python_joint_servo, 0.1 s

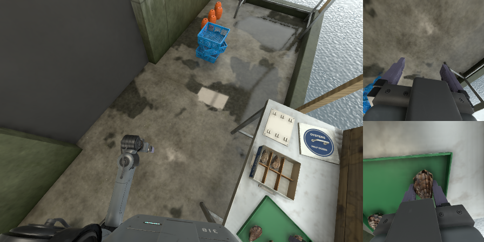R joints 13 87 -130 82 27 4 131, -94 -648 24, 0 0 -100, -60 -80 0, 44. L joints -22 1 -1 123 4 -101 -2, 304 246 109, 0 0 -100, 0 -100 0, 94. Torso joints 614. Base. Camera 216 6 871, 37 4 -93, 10 -100 0
right.servo_j([0.220, 1.514, -2.263, 1.430, 0.473, 0.066, 2.285])
right.gripper.move(0.044)
left.servo_j([-0.379, 0.023, -0.026, 2.140, 0.064, -1.761, -0.030])
left.gripper.move(0.094)
torso.move(0.614)
base.move(0.000, 0.000, 0.000)

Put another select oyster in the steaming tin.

right.servo_j([0.230, 1.561, -2.254, 1.472, 0.455, 0.075, 2.254])
right.gripper.move(0.038)
left.servo_j([-0.379, 0.023, -0.028, 2.139, 0.064, -1.760, -0.028])
